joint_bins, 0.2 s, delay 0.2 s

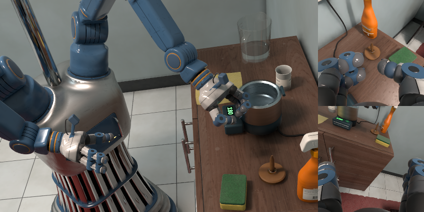R joints 22 28 4 145 -58 -53 62, 427 -100 128, 70 64 -32, 72 -64 27, 115, tips 0 -72 116, 15 70 117, -15 70 117. L joints -22 39 -27 102 16 -13 72, 662 188 166, 82 2 -58, 3 -100 0, 19, tips 0 21 108, 15 -20 109, -15 -20 110. Torso joints 112. Camera 1212 -428 940, -63 43 -65, 68 71 -18

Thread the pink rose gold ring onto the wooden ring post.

128 128 128 128 128 128 128 255 128 128 128 128 128 128 128 128 128 128 128 128 128 128 128 128 41 128 128 128 128 128 128 128 128 128 128
